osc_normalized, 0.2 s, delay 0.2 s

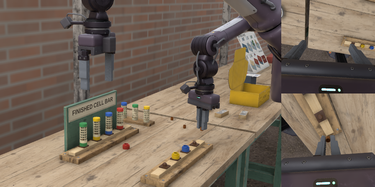R 388 -192 88, 0 0 -100, 89 -46 1, 11. L 539 279 322, 0 0 -100, 0 -100 0, 110. Base. Camera 0 1202 549, 40 -89 -24, -91 -42 2

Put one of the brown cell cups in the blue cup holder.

[0.028, 0.252, 0.035, 0.000, 0.000, 0.000, 0.83, 0.000, 0.000, 0.000, 0.000, 0.000, 0.000, -1.00, 0.000, 0.000, 0.000]
